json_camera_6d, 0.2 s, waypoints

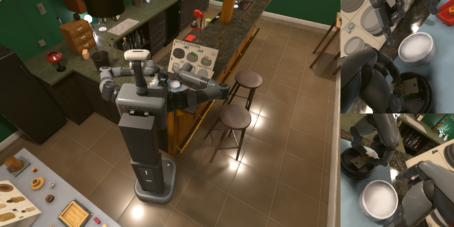R 66 -293 1570, 0 62 79, -45 -70 55, 68, tips 17 -11 122, 29 104 124, 6 44 75, -13 40 67. L -61 -289 1612, -2 67 74, -81 42 -40, 4, tips 17 -30 108, 25 -56 109, 6 -45 65, -13 -42 58. Base. Camera 1131, 0 -62 -78
{"right": {"position": [0.066, -0.293, 1.570], "rotation": [-0.895, 0.351, -0.275, -0.446, -0.703, 0.554], "gripper": 0.068, "thumb": [0.017, -0.011, 0.122], "index": [0.029, 0.104, 0.124], "middle": [0.006, 0.044, 0.075], "ring": [-0.013, 0.040, 0.067]}, "left": {"position": [-0.061, -0.289, 1.612], "rotation": [0.580, 0.609, -0.541, -0.814, 0.419, -0.402], "gripper": 0.004, "thumb": [0.017, -0.030, 0.108], "index": [0.025, -0.056, 0.109], "middle": [0.006, -0.045, 0.065], "ring": [-0.013, -0.042, 0.058]}, "base": [0.000, 0.000, 0.000]}

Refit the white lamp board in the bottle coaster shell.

{"right": {"position": [0.066, -0.293, 1.571], "rotation": [-0.893, 0.355, -0.276, -0.450, -0.700, 0.555], "gripper": 0.068, "thumb": [0.017, -0.011, 0.122], "index": [0.029, 0.103, 0.124], "middle": [0.006, 0.044, 0.075], "ring": [-0.013, 0.040, 0.067]}, "left": {"position": [-0.064, -0.283, 1.610], "rotation": [0.552, 0.581, -0.598, -0.831, 0.442, -0.338], "gripper": 0.000, "thumb": [0.018, -0.035, 0.106], "index": [0.025, -0.052, 0.107], "middle": [0.006, -0.045, 0.065], "ring": [-0.013, -0.042, 0.057]}, "base": [0.000, 0.000, 0.000]}
